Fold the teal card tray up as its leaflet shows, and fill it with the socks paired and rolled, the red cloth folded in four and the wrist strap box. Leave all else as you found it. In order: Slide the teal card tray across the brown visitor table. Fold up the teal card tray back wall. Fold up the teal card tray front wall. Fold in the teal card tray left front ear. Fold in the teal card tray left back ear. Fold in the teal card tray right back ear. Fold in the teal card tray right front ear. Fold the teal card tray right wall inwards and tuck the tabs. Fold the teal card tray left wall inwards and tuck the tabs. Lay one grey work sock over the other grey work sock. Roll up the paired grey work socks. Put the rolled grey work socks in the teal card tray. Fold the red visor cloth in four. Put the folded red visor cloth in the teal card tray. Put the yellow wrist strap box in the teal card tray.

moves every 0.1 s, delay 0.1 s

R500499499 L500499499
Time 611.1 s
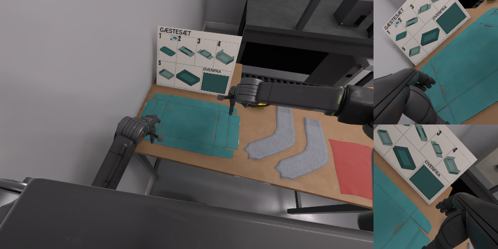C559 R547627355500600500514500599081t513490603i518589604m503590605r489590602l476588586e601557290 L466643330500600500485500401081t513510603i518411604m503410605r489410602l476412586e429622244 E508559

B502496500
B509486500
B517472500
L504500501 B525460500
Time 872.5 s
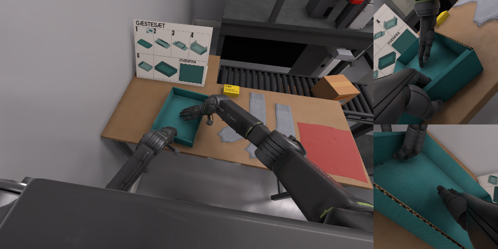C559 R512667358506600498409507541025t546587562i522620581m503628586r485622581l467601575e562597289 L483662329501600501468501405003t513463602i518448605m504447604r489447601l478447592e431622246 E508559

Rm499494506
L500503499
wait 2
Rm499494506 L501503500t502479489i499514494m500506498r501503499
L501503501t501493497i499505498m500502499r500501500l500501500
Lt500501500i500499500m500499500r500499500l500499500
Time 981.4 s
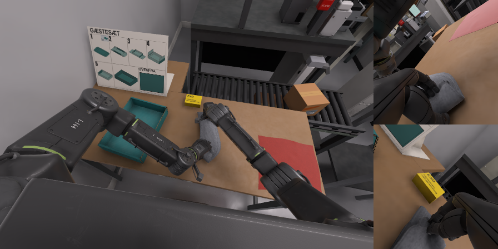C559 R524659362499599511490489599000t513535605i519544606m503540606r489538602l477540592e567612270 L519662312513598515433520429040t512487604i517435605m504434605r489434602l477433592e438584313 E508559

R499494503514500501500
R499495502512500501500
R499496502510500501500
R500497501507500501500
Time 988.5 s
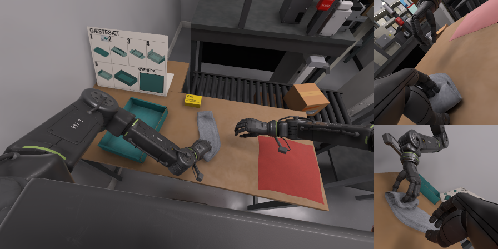C559 R556646328455589513415453525012t512527604i518551605m503551605r489552602l477554591e614562274 L519662312513598515433520428040t512487604i518434606m503434605r489434602l477433592e437584313 E508559

Li500500499
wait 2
L500500500502500498500t500495500i500504500m500504500r500505500l500504500
L501500501503500497500m500504501
L501500502504500496500i500504501m500504501r500505500l500504500
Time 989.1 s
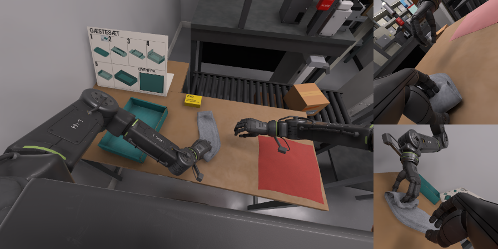C559 R556646328455589513415453525012t512527604i518551605m503551605r489552602l477554591e614562274 L519662312513598515433520429039t512486604i518435605m503435605r489435602l477433592e437584313 E508559

L501501502504500496500t500496500i500504500m500504500r500505500l500504500
L501501502505500495500t500496500i500504500m500505500r500505500l500504500e500505497
L502500502505500495500t500496500i500505500m500505500r500505500l500504500
L502500502506500494500t500496500i500504500m500505500r500505500l500505500
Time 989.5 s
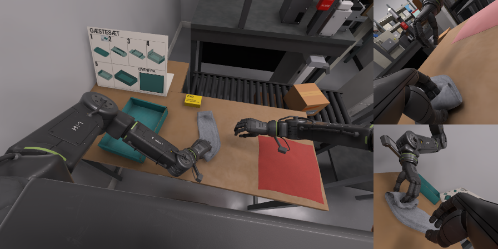C559 R556646328455589513415453525012t512527604i518551605m503551605r489552602l477554591e614563274 L520662314518596520434527430027t512480605i517441605m503441605r489442602l477439592e436585312 E508559

L502500502507500493500t500496500i500504500m500505500r500505500l500505500e493514490
L501501501509500492500t500495500i500505500m500505500r500505500l500505500e488520484
L501501501511500490500m500505500r500505500l500505500
L500502501514500488500t500495500i500505500m500505500r500505500l500505500
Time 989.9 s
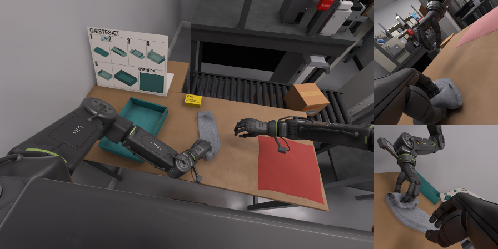C559 R556646328455589513415453525012t512527604i518551605m503551605r489552602l477554591e614563274 L521662314525593526436536432017t512476605i517446605m503446605r489447602l477445592e435589310 E508559

L500502501516500485500t500495500i500505500m500505500l500504500
L500503501518500483500t500494500i500506500
L499503500517500483500t501491497i500506498m500503498r500505500l500505500
L499503499513500488500t503475489i499514494m501508496r500506500l500505500
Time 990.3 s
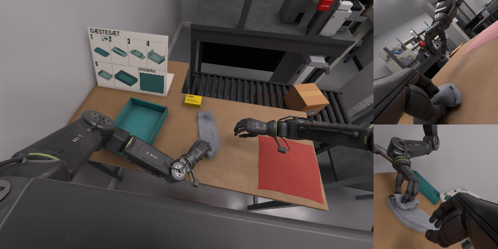C559 R556646328455589513415453525012t512527604i518551605m503551605r489552602l477554591e614563275 L522662316538583541443556439010t513472605i518449606m503450606r489451603l477450592e432595304 E508559

L499502499t504467483i499520491m501512495l500505500e499512489
Lt503471486i499518493m501511496
Lt504471485i500519492
Lt503473487i501518493m500509496
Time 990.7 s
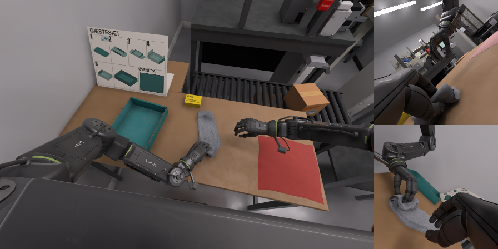C559 R556646328455589513415453525012t512527604i518551605m503551605r489552602l477554591e614563274 L522662316544576548448565445006t513468604i515449606m504451606r489454603l477455592e432600300 E508559

L499500500500500499500t502477489i501516494m500508496r501504499
Lt502481492i502514495m500507497l500501500
Lt501484494i502512496
Lt501486495i501511497m500506498
Lt500488496i501510497m500505498
Lt500489496i500508497
Lt499490497i500508498
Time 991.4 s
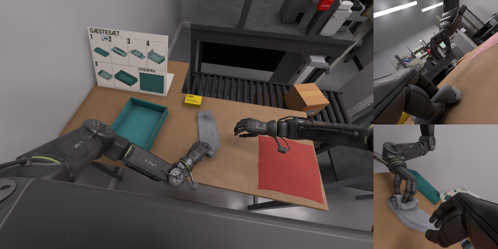C559 R556646328455589513415453525012t512527604i518551605m503551605r489552602l477554591e614563274 L522662316545576548448566445007t514470605i518449606m504451606r489455604l477456592e432600300 E508559

Lt499491497i499507498
L500500500499500501500
L500499500497500503500t499492498i500506498m500504499
L500498500493500507500t499493498
L500496501490500510500m500503499
L500494501487500512500t499493498i500505498
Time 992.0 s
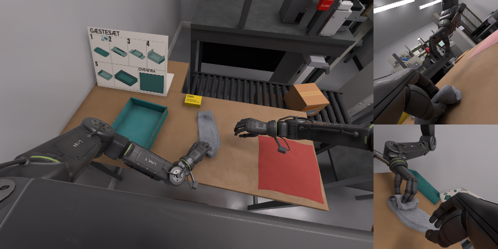C559 R556646328455589513415453525012t512527604i518551605m503551605r489552602l477554591e614563275 L522662316543578546447563443008t514471605i518450606m503452606r489455603l477456592e431599301 E508559

L501493501486500513500t499494499i500504499
L501493500485500513500t499494499
L501493500485500514500e507478519
L500492500485500513500r500503499l500501500e509476520
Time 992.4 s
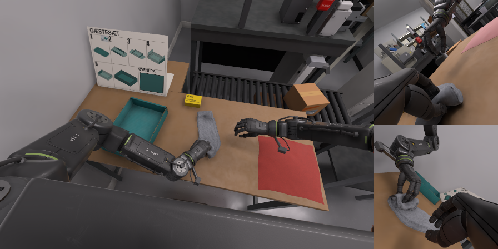C559 R556646328455589513415453525012t512527604i518551605m503551605r489552602l477554591e614563274 L522661316530589533439545435009t514473606i518450606m503452606r489456603l477456592e431595304 E508559

L500492500485500514500
L499492500484499513500t499494498
L499492499484498513500
L498491498483497511500
